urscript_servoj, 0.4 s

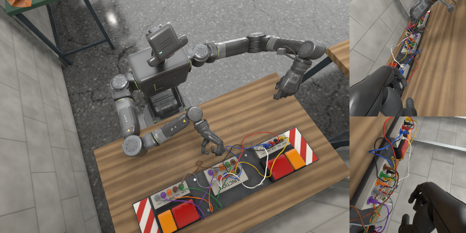R joints 100 10 -80 107 24 -91 10, 565 44 1007, 76 -45 -46, 53 85 4, 15, tips 17 26 106, 17 68 108, 7 44 74, -10 41 66, -21 39 59. L joints 84 82 -36 87 110 -99 -33, 419 473 1041, 0 0 -100, -70 71 0, 15, tips 17 -25 106, 17 -68 108, 6 -43 75, -10 -40 66, -21 -39 60. Torso joints 181. Base. Camera 555 -112 1781, -30 9 -95, 41 91 -4
servoj([1.7493, 0.1787, -1.4039, 1.8693, 0.4154, -1.5924, 0.1790]) # right
rq_move(214) # right
set_thumb([0.017, 0.026, 0.106]) # right
set_index([0.017, 0.068, 0.108]) # right
set_middle([0.007, 0.044, 0.074]) # right
set_ring([-0.010, 0.041, 0.066]) # right
set_little([-0.021, 0.039, 0.059]) # right
servoj([1.4705, 1.4337, -0.6348, 1.5223, 1.9172, -1.7228, -0.5724]) # left
rq_move(214) # left
set_thumb([0.017, -0.025, 0.106]) # left
set_index([0.017, -0.068, 0.108]) # left
set_middle([0.006, -0.043, 0.075]) # left
set_ring([-0.010, -0.040, 0.066]) # left
set_little([-0.021, -0.039, 0.060]) # left
set_torso([0.181])
set_base([0.000, 0.000, 0.0000])

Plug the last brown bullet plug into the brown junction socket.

servoj([1.7368, 0.4774, -1.2196, 2.1010, 0.6767, -1.6277, 0.1548]) # right
set_index([0.017, 0.069, 0.108]) # right
set_middle([0.007, 0.043, 0.074]) # right
set_ring([-0.010, 0.041, 0.065]) # right
set_little([-0.022, 0.039, 0.060]) # right
servoj([1.4702, 1.4331, -0.6351, 1.5204, 1.9160, -1.7234, -0.5743]) # left
set_thumb([0.017, -0.026, 0.106]) # left
set_middle([0.006, -0.044, 0.075]) # left
set_little([-0.021, -0.038, 0.060]) # left
set_base([0.000, 0.000, 0.0001])
